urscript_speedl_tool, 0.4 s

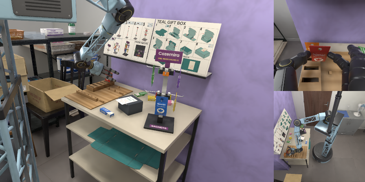R -211 431 1399, 55 51 67, 78 -1 -63, 53, tips 0 -40 175, 30 98 176, 0 36 178, -30 97 175. Base. Camera 552, 3 37 93, 100 -7 0

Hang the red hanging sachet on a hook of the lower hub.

speedl(in_tool([-0.016, 0.218, -0.097, -0.23, 0.01, 0.14]), a=5)
rq_move(191)
set_thumb([0.000, 0.000, 0.000])
set_index([0.000, -0.006, 0.002])
set_middle([0.000, 0.000, 0.000])
set_ring([0.000, 0.000, 0.000])
set_base([0.000, 0.000, 0.000])
